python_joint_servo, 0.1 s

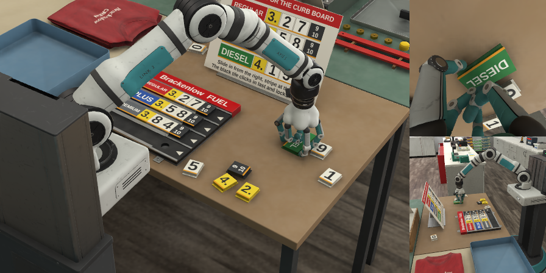R joints 30 52 82 1 47 66, 599 -307 16, 0 2 -100, -12 -99 -2, 61, tips 0 -47 145, -20 7 93, 20 28 147, -20 28 147, 13 4 121. Torso joints 665. Base. Camera -823 -895 1280, 65 42 -63, 54 -84 0
arm.servo_j([0.524, 0.905, 1.428, 0.019, 0.815, 1.155])
arm.gripper.move(0.061)
arm.move_thumb(0.000, -0.047, 0.145)
arm.move_index(-0.020, 0.007, 0.093)
arm.move_middle(0.020, 0.028, 0.147)
arm.move_ring(-0.020, 0.028, 0.147)
arm.move_little(0.013, 0.004, 0.121)
torso.move(0.665)
base.move(0.000, 0.000, 0.000)

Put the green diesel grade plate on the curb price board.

arm.gripper.move(0.054)
arm.move_thumb(0.000, -0.044, 0.148)
arm.move_index(-0.020, 0.006, 0.093)
arm.move_middle(0.017, 0.024, 0.147)
arm.move_ring(-0.018, 0.024, 0.147)
arm.move_little(0.014, 0.005, 0.119)
